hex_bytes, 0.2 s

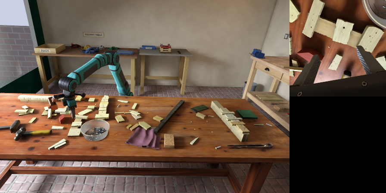R -471 647 1055, -10 99 14, 58 17 -79, 76. Base. Camera 1543, 2 44 90, 100 -4 0

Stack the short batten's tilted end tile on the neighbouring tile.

7CB920849871882A60532800800800
